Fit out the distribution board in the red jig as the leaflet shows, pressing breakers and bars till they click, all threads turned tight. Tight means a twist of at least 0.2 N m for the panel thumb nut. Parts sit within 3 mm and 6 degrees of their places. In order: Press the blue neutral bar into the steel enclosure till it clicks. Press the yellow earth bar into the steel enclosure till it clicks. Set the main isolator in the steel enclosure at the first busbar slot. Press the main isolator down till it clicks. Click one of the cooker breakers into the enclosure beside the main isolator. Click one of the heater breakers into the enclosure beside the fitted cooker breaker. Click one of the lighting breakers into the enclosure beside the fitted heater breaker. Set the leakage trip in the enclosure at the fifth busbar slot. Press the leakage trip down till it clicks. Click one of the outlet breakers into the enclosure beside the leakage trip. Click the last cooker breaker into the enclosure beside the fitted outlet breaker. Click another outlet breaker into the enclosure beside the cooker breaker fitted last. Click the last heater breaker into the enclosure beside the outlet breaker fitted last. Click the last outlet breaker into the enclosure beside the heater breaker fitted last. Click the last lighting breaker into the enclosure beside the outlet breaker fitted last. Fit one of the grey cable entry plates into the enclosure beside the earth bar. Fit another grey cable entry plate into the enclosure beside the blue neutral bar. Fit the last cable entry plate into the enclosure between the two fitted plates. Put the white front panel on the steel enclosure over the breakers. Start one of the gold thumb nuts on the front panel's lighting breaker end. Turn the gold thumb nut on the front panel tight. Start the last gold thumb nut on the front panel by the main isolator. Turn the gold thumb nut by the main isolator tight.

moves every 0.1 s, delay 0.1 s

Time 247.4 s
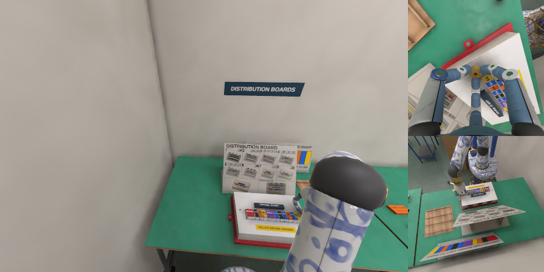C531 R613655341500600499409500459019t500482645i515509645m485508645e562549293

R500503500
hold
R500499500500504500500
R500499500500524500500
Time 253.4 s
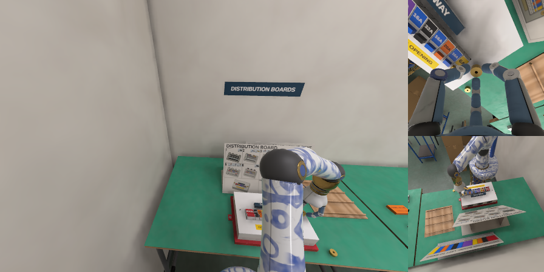C531 R613654341500600500592501540025t500479647i518510647m482510647e546558311

R500500500500441500500
R500500500500441499500
R500499500501440499500
R500499500501440500500
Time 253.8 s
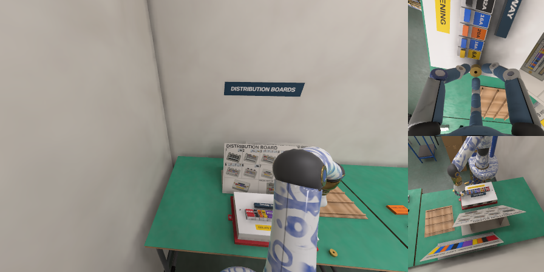C531 R613654341500600499525501597025t500479647i518510647m482510647e551554305

R500500500501442500500
R501499500501442499500e508496491
R500499500500441499500
R500500500500441499500
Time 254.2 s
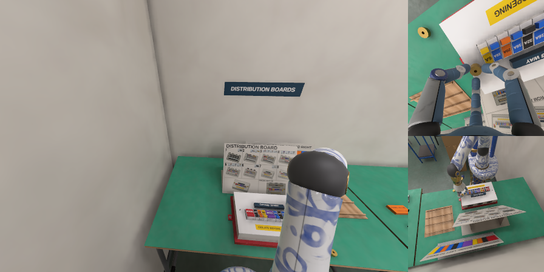C531 R613654341499600500441500581025t500479647i518510647m482510647e555551300

R501501500501441500500
R500502499500441500500t500503500i497499500m503498500
R500502500500441499500t500506500i495497500m505497500
R500502500501444499500
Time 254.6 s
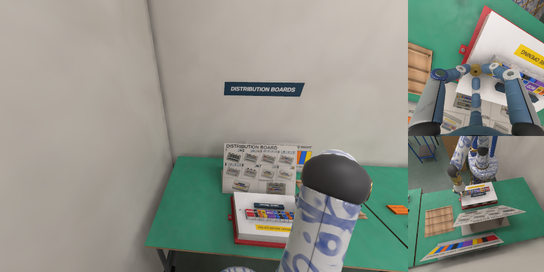C531 R613655341499600499400499504023t500481647i517510647m483510647e560550296

R500501500501466500500t500501500i495497500m505497500
R499501500500488500500t500503498i497498498m504499498
Rt500507497i493495496m509496495
R500502499500500500500
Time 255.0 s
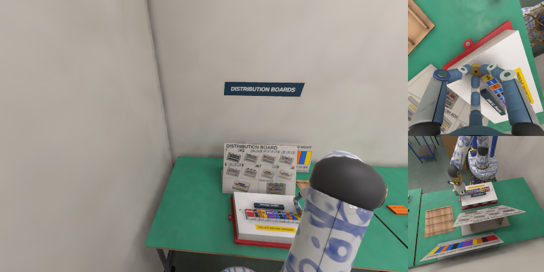C531 R613655342500600500407500463017t500483647i515508647m486507647e563549293

Rm508498496
Rm507499498
R500502500500505500500i494497497m507498497
R500502500499526501500t500504498i493496497m508497497e494502507
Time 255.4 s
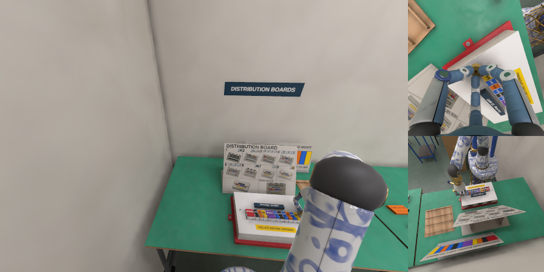C531 R613655342500600500407500463011t500487645i512507645m487506646e562549293

R500503500499548501500t500504498i492496496m509496496
R499503500499559500500t500505498i491495496m510495495
R499503500500561500500t500506497i490495495m510495494
R499503500500560501500i489495494m511494494e489505513
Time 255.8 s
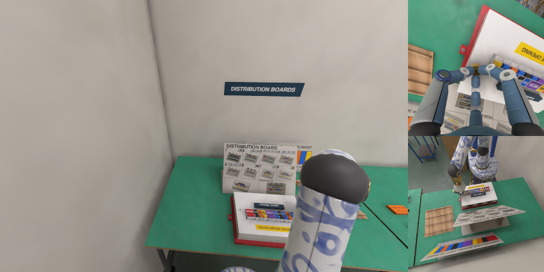C531 R613655342500600500405500531010t500488645i513506645m488506646e559550296

R500503500499560501500t500508496i488494493m512494493
R499504500499561501500i487493493m514493492
R499504500499561501500t500509495i486493492m514492491
R499504500499562501500
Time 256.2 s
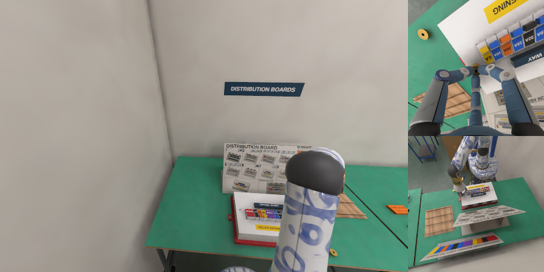C531 R614654342500600500464500593010t500488645i512506645m488506646e555552301

R499504500499561500500e487509516
R499504500499561500500e486510517
R499504500499560501500e488511516
R499504500499561501500e489512516
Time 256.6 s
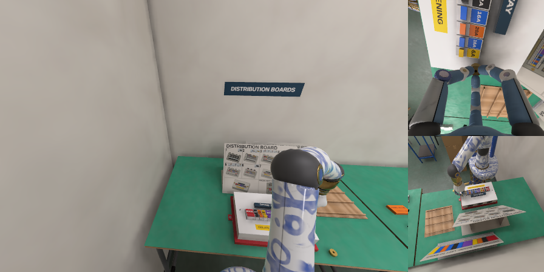C531 R614654342500600499551501586010t500487645i512506645m488506645e550555306

R498504501499561501500e488513517
R498504501499561501500e488514517
R498505501499560500500e488515517
R498505501499560500500e488516517
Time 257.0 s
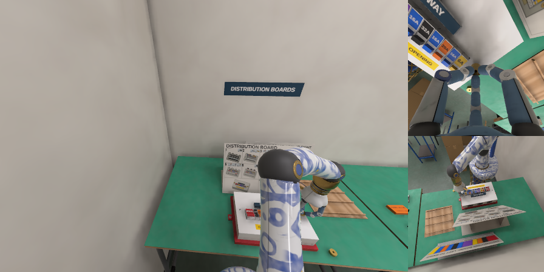C531 R614654341499600499599501514010t500488645i512506645m488506645e545560313

R499505501499561501500e489517517
R499505501499561501500e490518517
R499505501499561500500e490519516
R499505501499560500500e490519515
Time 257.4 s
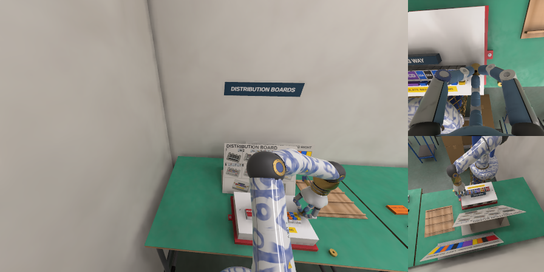C531 R614654341499600499572500431010t500488645i512506645m488506645e541566319

R499505501499560501500e491520515
R499505501499560501500e492521515
R499505501499561500500e492521514
R499505501499561500500e493521513
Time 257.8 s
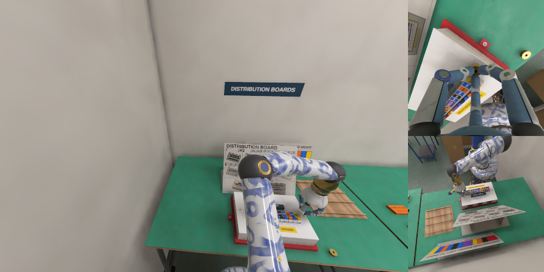C531 R614654341499600500492499400010t500487645i512506645m488506645e537574325

R499505501499557501500e495520512
R499504501499536501500t500506497i490496495m510495494
R499502501499509500500t500498500i499501499m501500499
R500501501500478500500t500493502i505504501m495504501
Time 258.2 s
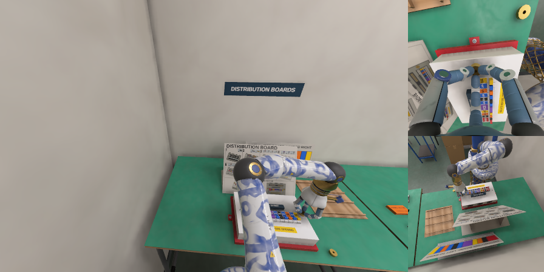C531 R614654341499600500434499425010t500487645i512506645m488506645e535580329

R500500501500454500500t500492502i506505502m494505501
R500499501501443500500t500490503i507505503m493506502e504484490
R500499501501441500500i504503501
R500499501501441499500t500499500i501500500m499501500
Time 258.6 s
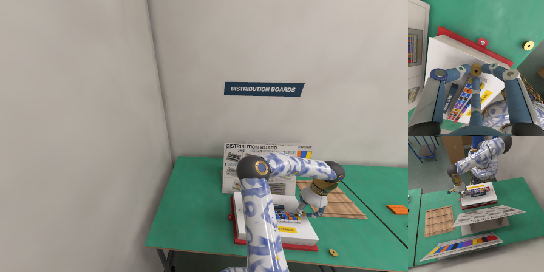C531 R613654341499600499496499400026t500479647i518511647m482510646e536575326

R500499500501440499500
R500499500501441500500m501499500e508483487
R500499500501440500500t500501500
R500499500501441500500
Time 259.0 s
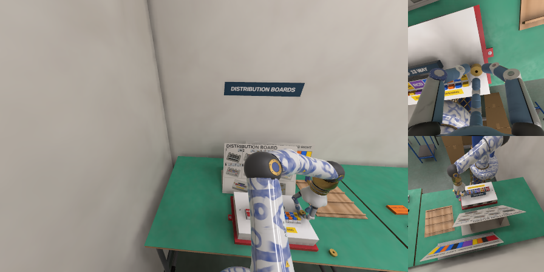C531 R614654341499600499575500434026t500479646i518510647m482511647e539567320

R500499500501441500500
R500500500501441500500e510487486
R500500500501441500500
R500499500501441500500
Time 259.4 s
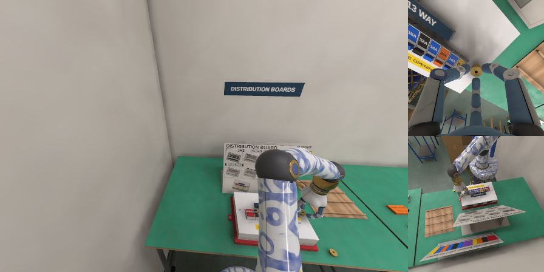C531 R613654341499600499598501518026t500479647i518510647m482510647e544560313

R500499500501440500500
R500499500501441499500e510491487
R500499500501441499500
R500500500500441500500
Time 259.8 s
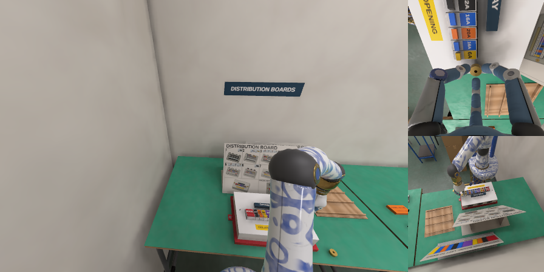C531 R613654342500600499547501588026t500479647i518510647m482510647e549555307

R501500499500441500500
R500499500501440500500
R499499500501441500500e509495490
R500500500500441500500
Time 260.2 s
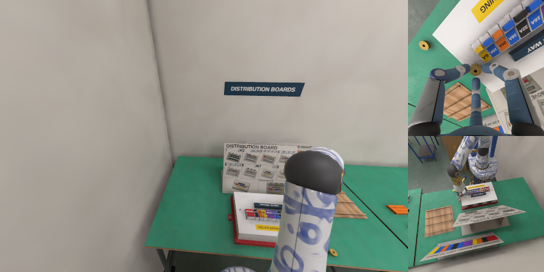C531 R613654341499600499461500592026t500479647i518510647m482510647e555552301

R500500500500440500500
R501501500501441500500
R500502499501441500500t500503500i497499500m503498500
R500503500501441500500t500505500i496498500m505497500
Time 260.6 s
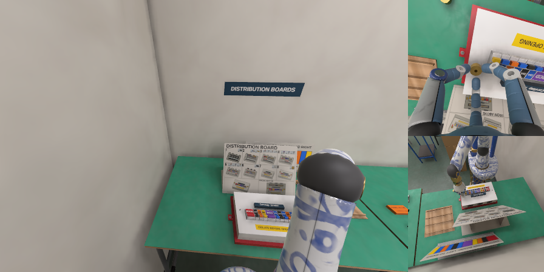C531 R614655342499600499404499526025t500479647i518510647m482510647e559551297

R500502500501445499500t500505500i496498500
R500501500500466499500t500500499i496497500m505497500
R500500500500488500500t500502499i497498499m504499498
R500501500t500506497i493495496m509497495
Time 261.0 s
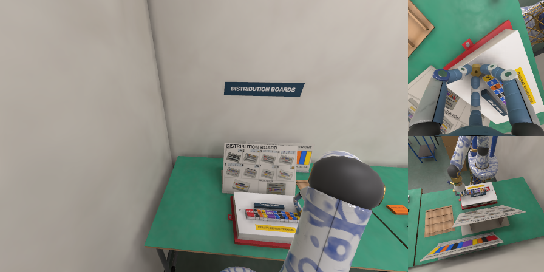C531 R613655342500600499407499464019t500482646i515509647m485507648e563550294

Ri493496496
R500501500500505500500e497501504
R500501500500526500500m506498498e494502507
R500502500500548501500m506498498
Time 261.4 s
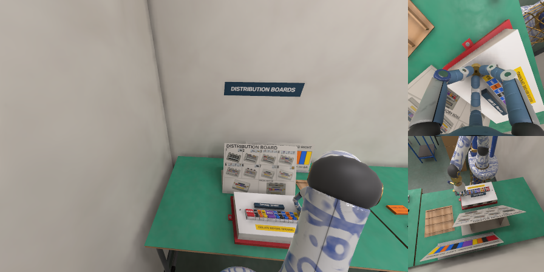C531 R613655342500600499405499470012t500487644i513507645m488506645e562550294

R501502500500558501500t500502499i494497497m506496497
R501502500499560501500t500503499i493497497m507496496
R500503500499560501500t500504499i492496496m508495496e489505512
R500503499499560500500t500505498i491496495m509494495
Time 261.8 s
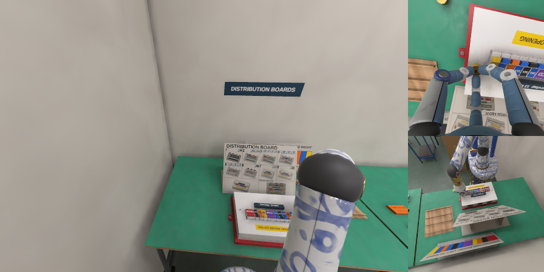C531 R614655342499600500414499552011t500488644i513506645m489507645e559551297

R500503499499560500500i490495495m510494494
R500503499500561501500t500506497i489494494m511493493
R500503499500561501500t500507497i488494494m512492493e488507514
R499503500499560501500t500508496i486493492m513492492
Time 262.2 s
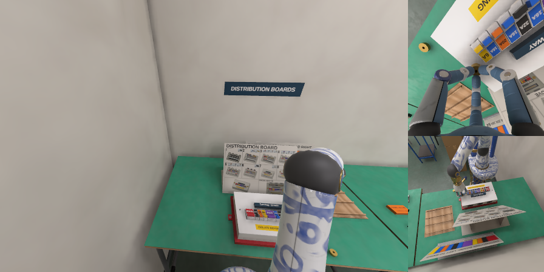C531 R614655341500600500486500599011t500488644i513507645m489507645e554552301

R499504500499561501500
R499504500500561501500
R499504500499561501500e486511517
R499504500499561501500e485513519
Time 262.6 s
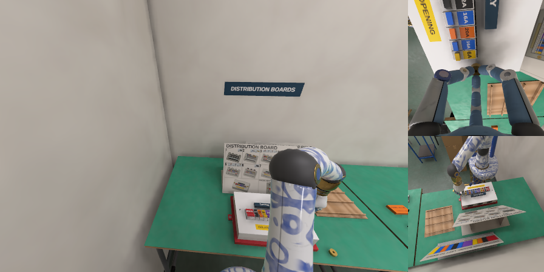C531 R614655341500600500569500572010t500488644i513507645m489507645e549555307

R499504500499561500500e486514518
R499504500499561500500e487515517
R499504501499561501500e488517517
R499504501500561501500e488518518
